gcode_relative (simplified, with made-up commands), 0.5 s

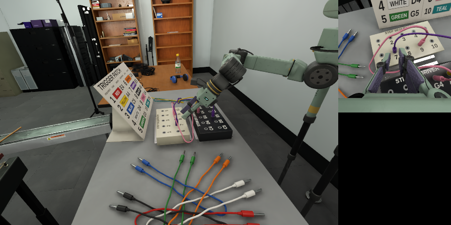R 789 231 107, 66 2 -75, 0 -100 -3, 21. Base. Camera 712 815 447, 22 -84 -49, -97 -22 -6

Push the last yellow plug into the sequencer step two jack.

G91 G1 X-20.3 Y-31.8 Z81.6 A-2.9 B10.4 C4.4 S45.9
